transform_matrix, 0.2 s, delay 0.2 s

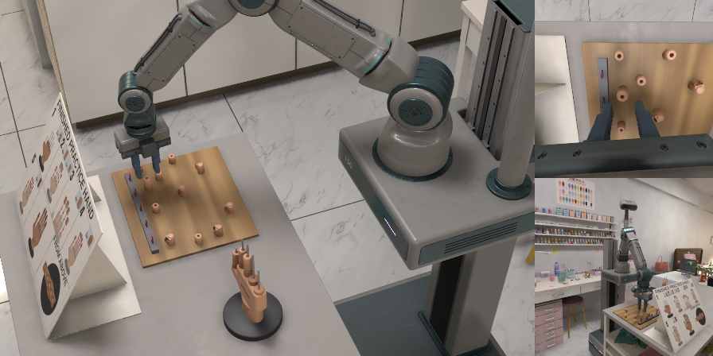R 564 -275 77, 0 0 -100, -100 -8 -1, 31. Base. Camera 796 1143 1470, -24 -66 -71, -93 35 -1
matrix: 0.085 -0.996 0.005 0.564 -0.996 -0.085 0.004 -0.275 -0.004 -0.005 -1.000 0.077; gripper: 0.031
base: 0.000 0.000 0.000

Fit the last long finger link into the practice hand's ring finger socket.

matrix: 0.085 -0.996 0.008 0.566 -0.996 -0.085 0.000 -0.282 0.001 -0.008 -1.000 0.073
